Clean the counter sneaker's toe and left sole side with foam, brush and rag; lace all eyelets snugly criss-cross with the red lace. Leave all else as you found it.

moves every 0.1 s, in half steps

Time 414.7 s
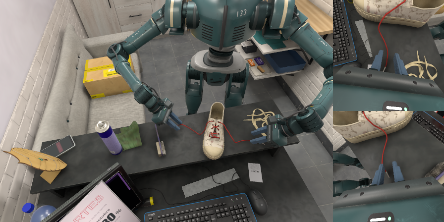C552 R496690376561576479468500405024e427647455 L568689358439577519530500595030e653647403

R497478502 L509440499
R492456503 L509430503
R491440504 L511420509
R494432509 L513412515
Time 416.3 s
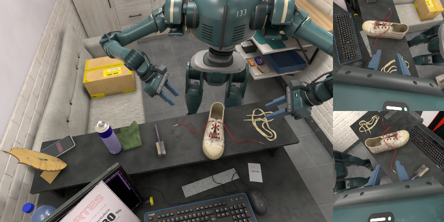C552 R494653384561576479468500405040e422634456 L574652363439577519530500595040e659634403

hold
hold
hold
hold
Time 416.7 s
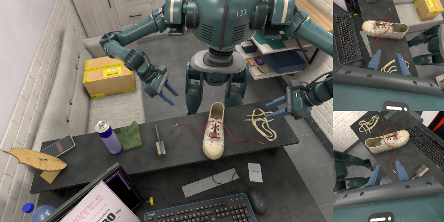C552 R494653384561576479468500405040e422634456 L574653363439577519530500595040e659634403

hold
hold
hold
hold
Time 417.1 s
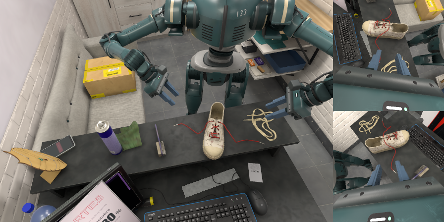C552 R494653384561576479468500405040e422634456 L574653363439577519530500595040e659634403

hold
hold
hold
hold
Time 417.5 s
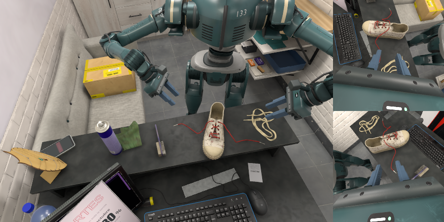C552 R494653384561576479468500405040e422634456 L574653363439577519530500595040e659634403

hold
hold
hold
hold
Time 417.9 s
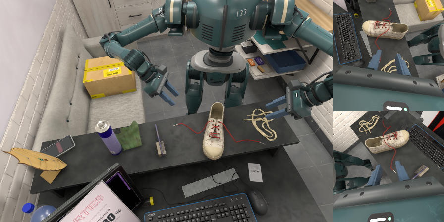C552 R494653384561576479468500405040e422634456 L574653363439577519530500595040e659634403

hold
hold
hold
hold
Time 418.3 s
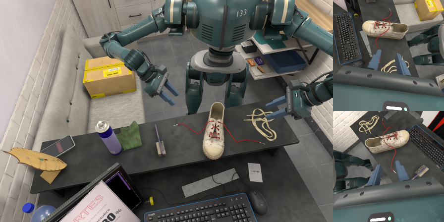C552 R494653384561576479468500405040e422634456 L574653363439577519530500595040e659634403

hold
hold
hold
hold
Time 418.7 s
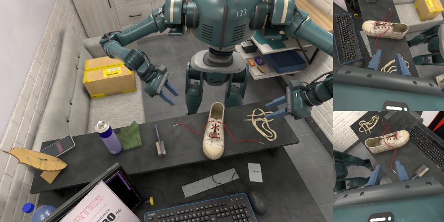C552 R494653384561576479468500405040e422634456 L574653363439577519530500595040e659634403

hold
hold
hold
hold
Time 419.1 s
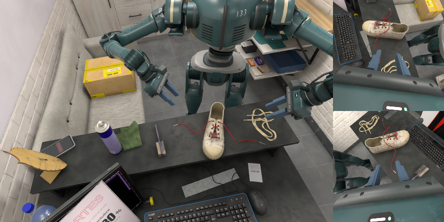C552 R494653384561576479468500405040e422634456 L574653363439577519530500595040e659634403

hold
hold
hold
hold
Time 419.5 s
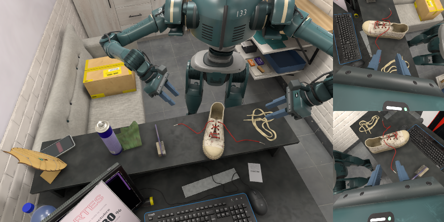C552 R494653384561576479468500405040e422634456 L574653363439577519530500595040e659634403

hold
hold
hold
hold
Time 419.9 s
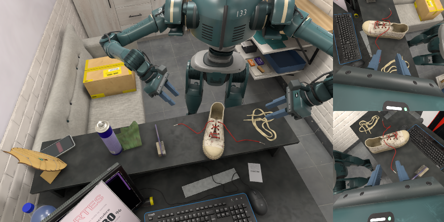C552 R494653384561576479468500405040e422634456 L574653363439577519530500595040e659634403

hold
hold
hold
hold
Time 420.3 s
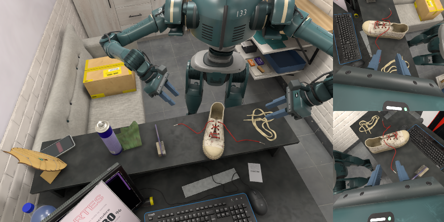C552 R494653384561576479468500405040e422634456 L574653363439577519530500595040e659634403

hold
hold
hold
hold
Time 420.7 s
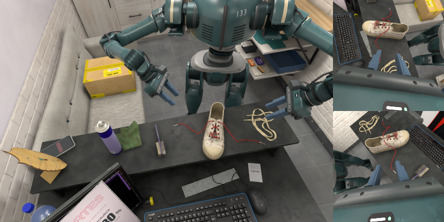C552 R494653384561576479468500405040e422634456 L574653363439577519530500595040e659634403

hold
hold
hold
hold
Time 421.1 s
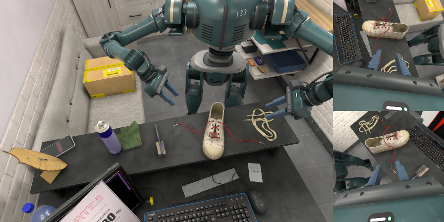C552 R494653384561576479468500405040e422634456 L574653363439577519530500595040e659634403

hold
hold
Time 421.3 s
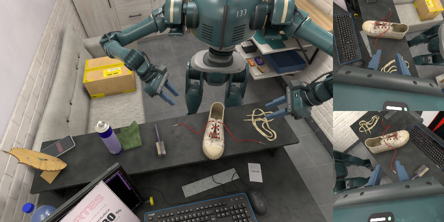C552 R494653384561576479468500405040e422634456 L574653363439577519530500595040e659634403

hold
hold
hold
hold
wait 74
done
